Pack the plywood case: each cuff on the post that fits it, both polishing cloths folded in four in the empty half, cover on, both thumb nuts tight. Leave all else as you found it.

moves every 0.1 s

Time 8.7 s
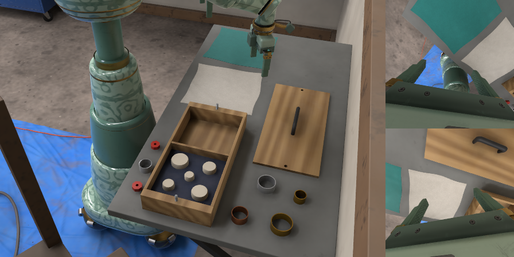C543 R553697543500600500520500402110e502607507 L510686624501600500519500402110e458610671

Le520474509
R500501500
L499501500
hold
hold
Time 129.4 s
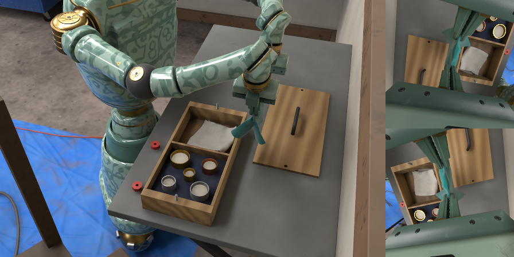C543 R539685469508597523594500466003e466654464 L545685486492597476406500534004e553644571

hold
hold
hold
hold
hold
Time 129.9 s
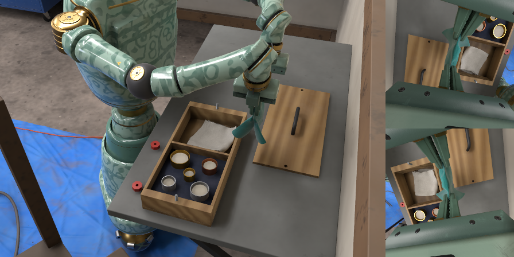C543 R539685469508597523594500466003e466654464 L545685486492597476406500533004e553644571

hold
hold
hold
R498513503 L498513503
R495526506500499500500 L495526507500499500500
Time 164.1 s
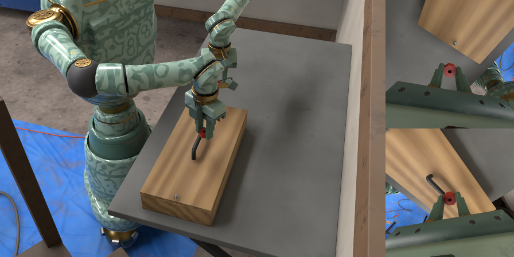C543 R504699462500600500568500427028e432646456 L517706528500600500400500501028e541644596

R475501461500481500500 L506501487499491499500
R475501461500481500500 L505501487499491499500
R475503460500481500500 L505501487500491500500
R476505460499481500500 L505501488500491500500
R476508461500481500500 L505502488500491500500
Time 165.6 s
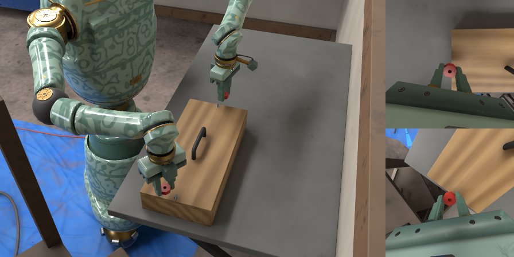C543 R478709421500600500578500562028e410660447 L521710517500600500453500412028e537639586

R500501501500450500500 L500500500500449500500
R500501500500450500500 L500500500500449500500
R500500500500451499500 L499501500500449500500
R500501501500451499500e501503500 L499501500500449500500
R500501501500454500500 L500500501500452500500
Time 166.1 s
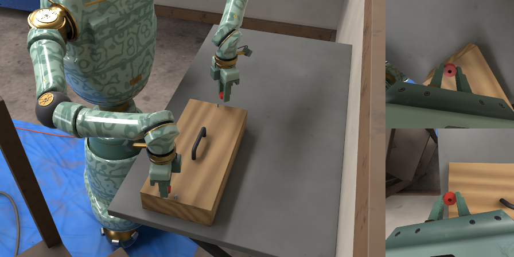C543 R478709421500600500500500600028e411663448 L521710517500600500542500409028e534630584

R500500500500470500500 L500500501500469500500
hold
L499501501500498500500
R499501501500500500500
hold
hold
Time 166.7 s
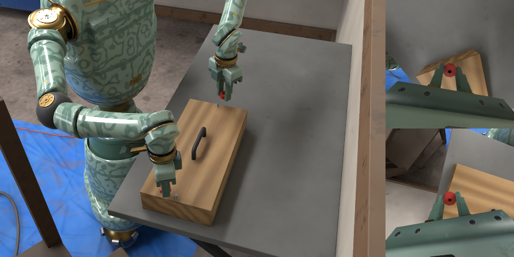C543 R478709421500600500482500598028e411664448 L521710517500600500559500419028e533628584

hold
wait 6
R507502500 L494503497
R514504500 L489504494
R516505501 L487505493
R514504501 L488505494
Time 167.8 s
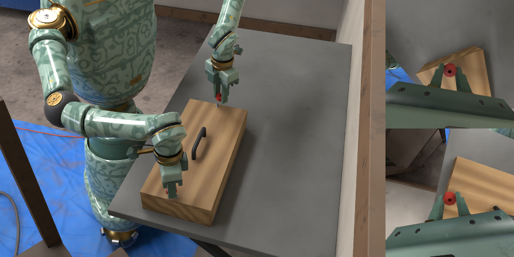C543 R482710421500600501482499598028e416664450 L518711515500600500558500419028e532628581

R508502501 L492503497
R503501501 L497502499
R500504500 L500504500
R500507500 L500506500
R499509500 L500508500
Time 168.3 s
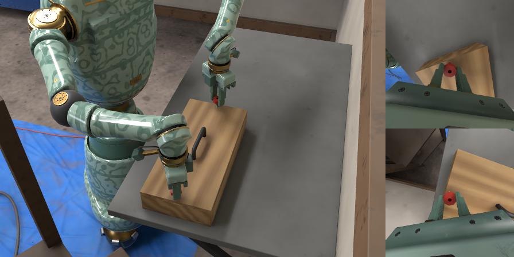C543 R485712421500600500482500598028e419665451 L516713514500600500558500419028e531629579

R499509500 L500509501
L499507501
hold
R500501501
hold
hold
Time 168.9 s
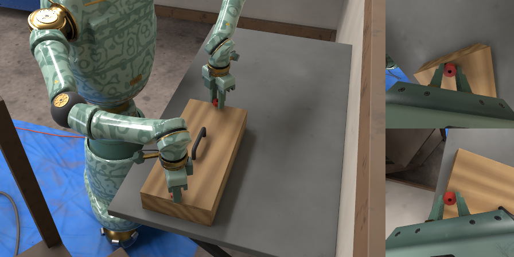C543 R484714421500600500482500598028e419666451 L516715514500600500558500419028e531630579

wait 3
R500500502
hold
hold
R499503502 L500503501
R499505502500503500500 L500505501500504500500
R499505502501522500500 L500505501500523500500
R500503502501542500500 L499503500500544500500
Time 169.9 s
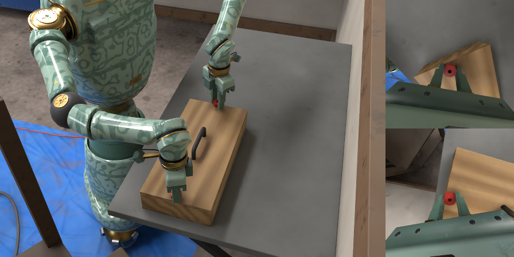C543 R484715421500600499494501600028e418666451 L516716514500600500547500412028e532632579

R500503502501553500500 L499503500500555500500
R500502502501556500500 L499503500500558500500
R500502501501556500500 L499503500500558500500
R500502501501556500500e499492498 L499503500500558500500
R500502501501556500500 L499503500500559500500
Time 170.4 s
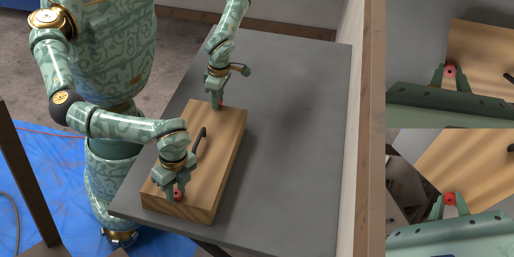C543 R484715421500600499573500568028e418663450 L516716514500600500460500409028e535641582

R500502501501555500500 L499503500500558501500
R500502501501555500500 L499503500500558501500
R499502501500555500500 L499503500500558500500
R499502501500556500500 L499503500500559501500
R499502501501555500500 L499503500500558501500
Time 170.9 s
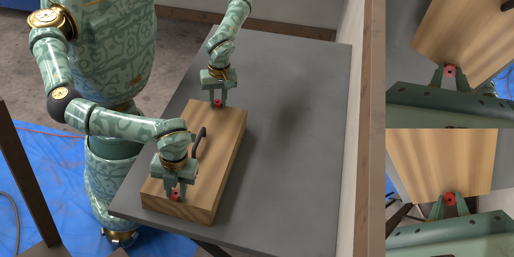C543 R485715421500600499594499465028e418661450 L516716514500600500400500500028e536650583

R499502501501555500500e502491498 L499503500500558500500
R499502501501555501500 L499503500500558501500
R499502501501555501500 L499503500500558501500
R499502501500555500500 L499503500500558500500
R499502501500555501500 L499503500500558500500
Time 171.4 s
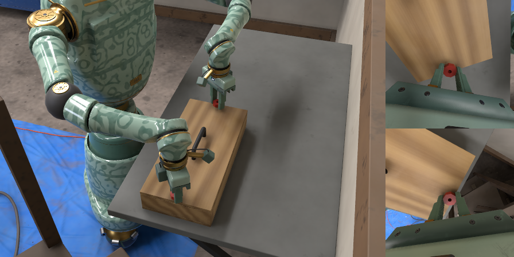C543 R485715421500600499521499402028e418657449 L516716514500600500450500586028e536658584

R498502502501555501500 L499503500500558501500
R499502502501555500500 L499503500500558501500
R499502502501555501500e500491501 L499503500500559500500
R499502502501555501500 L499503500500558500500
R499502502501555500500 L499503500500558500500
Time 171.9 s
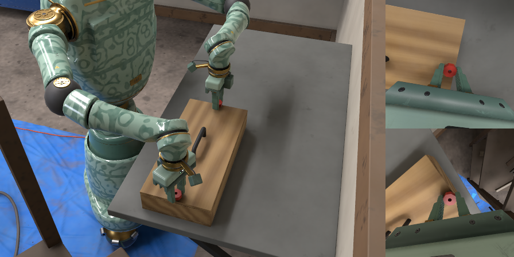C543 R485715420500600499436500423028e418654449 L516716514500600500540500592028e535665584

R499502502501556500500 L499503500500559500500
R499502502501555501500 L499503500500558500500
R499502502501555501500 L499503501500558500500e495517499
R499501502501554500500 L499502501500558500500
R499501502500555500500e501488500 L499502501501558500500
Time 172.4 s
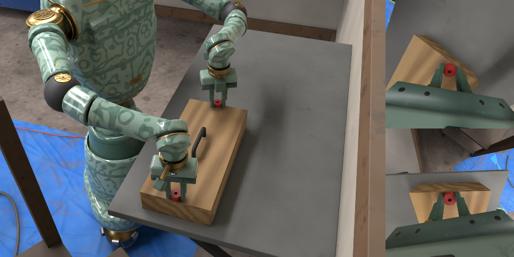C543 R484715420500600500403500523028e418651449 L516716514500600500600500501028e533673584

R499501502500555501500 L499502500500558500500
R499501502501555501500 L499502500500558500500
R500501502501552500500 L499502501500555500500e492516497
R500501502500532500500 L499502501500535500500
R500501502500513500500
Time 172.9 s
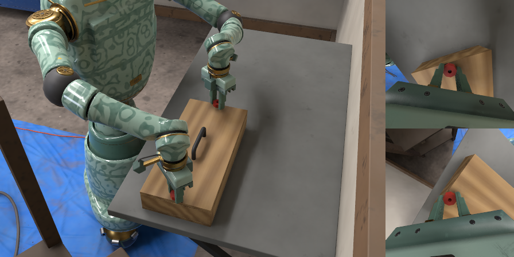C543 R484715421500600500455501589028e419647450 L516716514500600499561499421028e530681584

hold
hold
R500501502501499500514 L499502500500500500514
hold
L500502501
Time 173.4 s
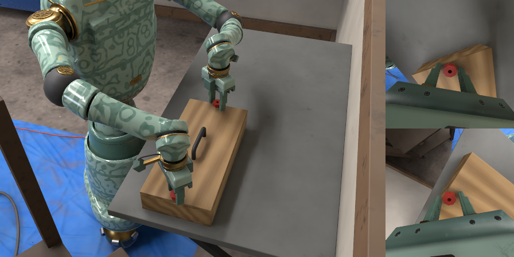C543 R485715421500600500457500590042e420647450 L516716514500600499560500420042e529681583

hold
R499501500500496500500 L500501500500497500500
R499501500500478500500 L500500500500478500500
R500501500500458500500 L500500500500458500500
R500501500500448500500 L500501501500448500500
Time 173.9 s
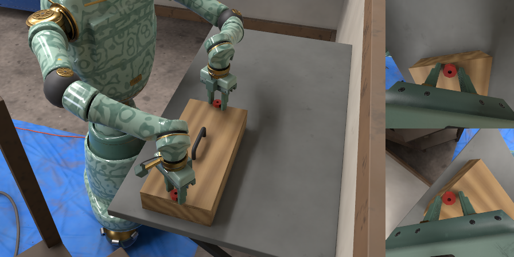C543 R484715421500600500432500573042e419648449 L516716514500600500581500442042e531678584

R500501501500447500500 L499501501500447500500
R499501501500446500500 L500500500500446500500
R499500500500446499500e498503499 L500500500500446500500e504487500
R499501500500446499500 L500501500500446500500
R500501500500446500500 L499501501500446500500
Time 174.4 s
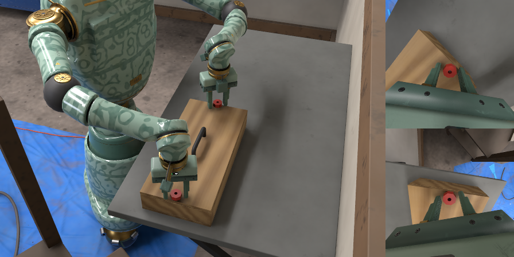C543 R484715421500600500400500494042e418651449 L516716514500600500597500525042e534671584

R500501500500446500500 L500501501500446500500
R500501500500446500500 L500501500500446500500
R499501501500446500500 L500500500500446500500
R499501501500447500500 L499500500500447499500
R499500500500446499500 L499500501500446500500
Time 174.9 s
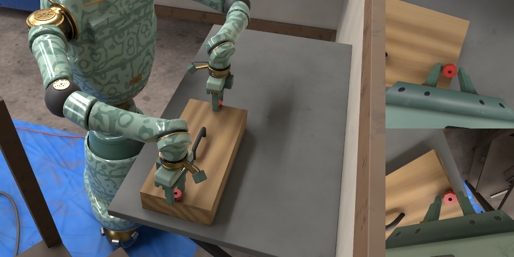C543 R484715421500600500458500409042e418656449 L516716514500600500524500597042e536663584

R500501500500446499500e500503499 L499501501500446500500
R500501500500446500500 L500501501500446500500
R500501501500446500500 L500501500500447500500
R499501501500446500500 L500500500500446500500
R499500500500447499500 L499500500500446500500
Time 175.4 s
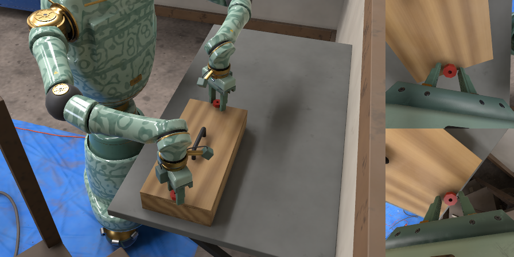C543 R484716421500600500544500410042e418659449 L516716514500600500440500580042e537656584

R500501500500446500500 L499500500500446500500
R500501500500446500500 L499501501500446500500
R500501501500446500500e500502501 L500501501500446500500
R500500500500446499500 L500501500500447500500
R500500500500446499500 L500500500500447500500
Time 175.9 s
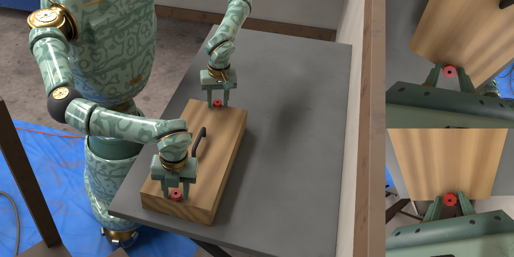C543 R485715421500600500600500497042e418661450 L516716514500600500401500484042e536648583

R499501501500447499500 L500500500500446500500
R500501501500446500500 L499500500500446500500
R500501500500446500500 L499501501500446500500
R500501501500446499500 L499501501500446500500
R499501500500450499500 L500500500500450500500
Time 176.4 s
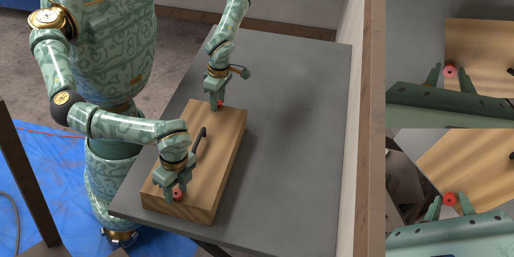C543 R485715421500600500558500581042e418665451 L516716514500600500459500409042e534640581

R499501500500468500500 L500500500499468500500
hold
L500501501500498500500
R500500500500500500478 L499501500500500500478
hold
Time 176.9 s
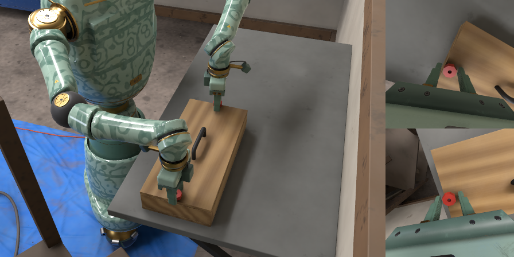C543 R484716421500600500533500594028e419666451 L516716514500600500486500401028e534637581

hold
hold
R500501501500504499500 L499500500500505500500
R500500501500523500500e498494498 L499501500500524500500
R500500501500544500500 L499501500500544500500
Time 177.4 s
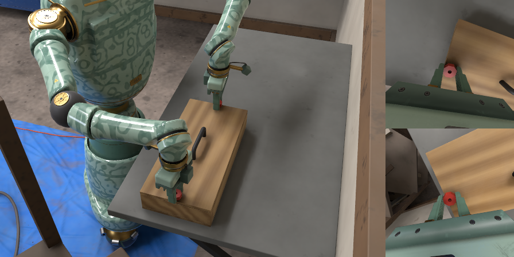C543 R484716421500600500553500585028e419665451 L516716514500600500465500406028e534638581

R500500501500556500500 L499501500500555500500
R500500501500558500500 L499501500500558500500
R500500501500557500500 L499501500500559501500
R500500501500558501500 L499501500500559501500
R499500501500558501500 L499501500500558500500
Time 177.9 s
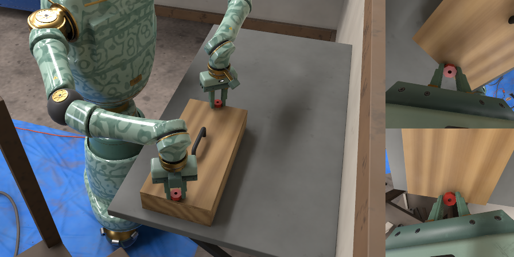C543 R485716421501600500600499497028e418663450 L516716514500600500402500483028e536647583

R499500501500558501500e500490499 L499501500500559500500
R499500501500557501500 L499501500500559501500
R499500501500557501500 L499500500500559500500
R499500501500558501500 L499500500500558500500
R499500501500558501500 L499500500500558501500
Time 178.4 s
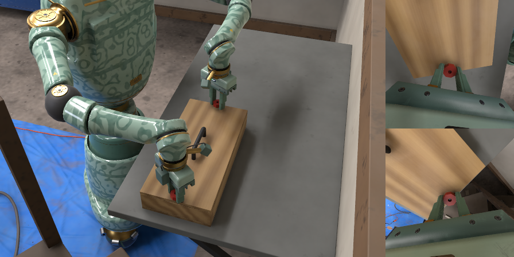C543 R485716421501600499548499412028e417659449 L516716514500600500435500576028e536655584

R499500501501558501500 L499500500500558501500
R499500501501557501500e503490500 L499500500500558500500
R499500501501557501500 L499500500500558500500
R499500502501558501500 L499500500500559501500
R499500502501557501500 L499500500500558501500e497517500
